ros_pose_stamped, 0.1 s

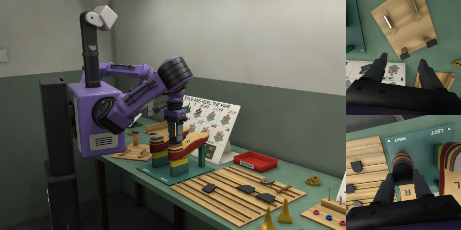R 357 -127 183, 0 0 -100, -26 97 0, 41. L 360 260 211, 0 0 -100, -14 99 0, 68. Base. Camera -201 -1442 621, 37 90 -23, 92 -39 -3
right_pose: {position: {x: 0.3567, y: -0.1268, z: 0.1829}, orientation: {x: 0.132, y: -0.991, z: -0.001, w: 0.000}}
right_gripper: {position: 0.0410}
left_pose: {position: {x: 0.3602, y: 0.2600, z: 0.2105}, orientation: {x: 0.070, y: -0.998, z: -0.002, w: 0.000}}
left_gripper: {position: 0.0680}
base: {forward: 0.0000, left: 0.0000, turn_left: 0.000}

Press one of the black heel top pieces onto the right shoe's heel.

right_pose: {position: {x: 0.3567, y: -0.1268, z: 0.1728}, orientation: {x: 0.136, y: -0.991, z: -0.001, w: 0.000}}
right_gripper: {position: 0.0296}
left_pose: {position: {x: 0.3601, y: 0.2599, z: 0.2106}, orientation: {x: 0.070, y: -0.998, z: -0.002, w: 0.000}}
